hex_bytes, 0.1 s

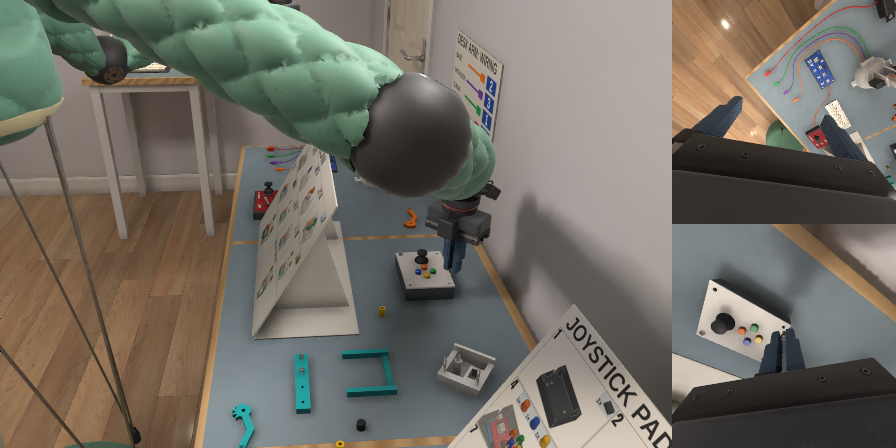R 227 626 956, 0 100 0, 75 0 -66, 7. L -147 384 1673, 1 100 2, 70 1 -71, 110. Base. Camera 1503, 0 49 87, 100 0 0

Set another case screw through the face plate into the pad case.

7F37FE80E800800800FFF7FA8047FA800800800000800800800
